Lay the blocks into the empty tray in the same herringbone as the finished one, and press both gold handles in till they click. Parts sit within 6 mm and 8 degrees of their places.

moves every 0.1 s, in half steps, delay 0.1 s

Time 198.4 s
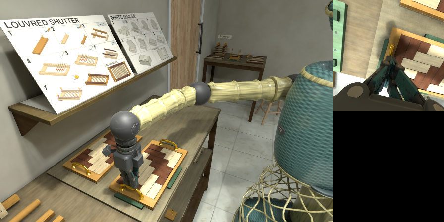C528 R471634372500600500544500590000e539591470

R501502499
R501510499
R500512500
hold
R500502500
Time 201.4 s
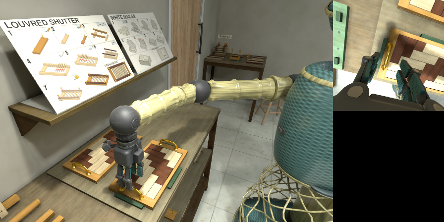C528 R472628373500600500544500590061e539588471

R527438551e500452571
R531440564500500500500e499444579
R534444569e506436587
R535456571e509450587
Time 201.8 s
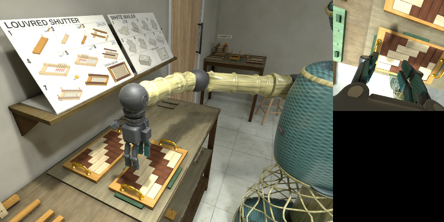C528 R478615385499600500544500590060e539580484

R535468571
R535484571e512482584
R535496574e517468587
R536500572e519474583
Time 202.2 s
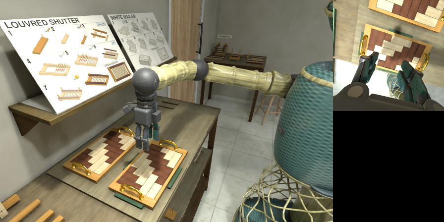C528 R485609400499600500544501590060e541572503

R534500569e518492576
R527502556
R519502542
R513500523
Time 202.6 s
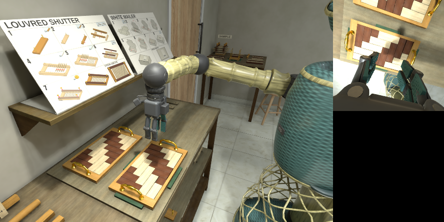C528 R492609414499600500544501590060e545569520

R508500512
hold
hold
hold
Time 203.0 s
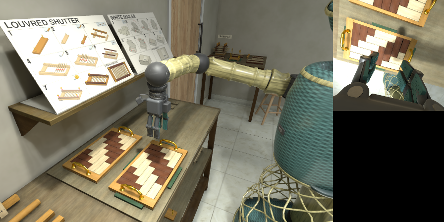C528 R493609417500600500544500590060e546569523

hold
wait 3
R500500497
hold
hold
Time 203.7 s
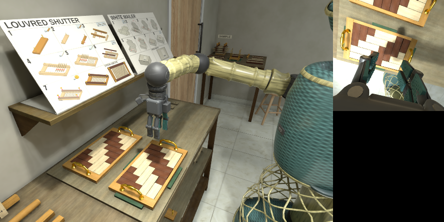C528 R493609416500600500544500590060e546569523

hold
hold
hold
hold
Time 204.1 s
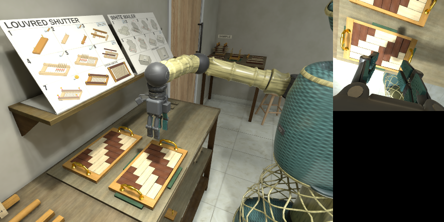C528 R493609416500600500544500590060e546569523

hold
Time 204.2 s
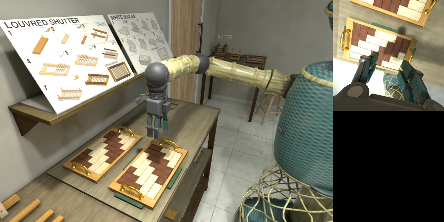C528 R493609416500600500544500590060e546569523

hold
R500500503
hold
hold
hold
hold
hold
hold
hold
hold
hold
R500500497
done
